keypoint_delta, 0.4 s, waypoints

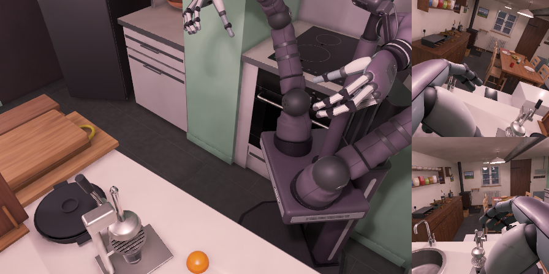R 28 392 882, 20 64 -75, -76 -38 -52, 114, tips 15 -24 137, 21 109 141, 4 109 141, -13 110 136, -28 111 118. L 237 376 546, -82 56 11, 22 12 97, 114, tips 15 24 137, 24 -108 141, 6 -108 141, -9 -32 71, -22 -31 64. Camera 953, 0 68 74, 100 -1 0

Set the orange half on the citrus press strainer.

R500500500 L469561463526497510497508570t500480505i500514500m500514500r500499498l500499498
